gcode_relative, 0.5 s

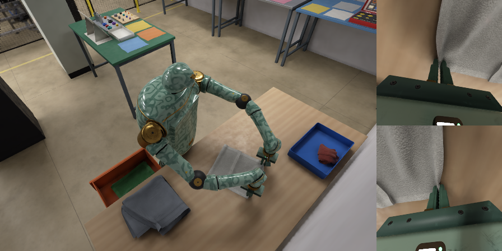R 587 -124 815, -2 -1 -100, 100 -2 -2, 3. L 601 109 815, -3 1 -100, -100 1 3, 7. Base. Camera 586 -678 1975, -36 55 -75, 87 48 -6

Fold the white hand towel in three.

T1 G91 G1 X-1.7 Y-0.1 Z9.2 A0.1 B-0.3 C0.1 S0.0
T2 G91 G1 X-1.6 Y0.2 Z9.2 A-0.3 B-0.3 C0.0 S7.4
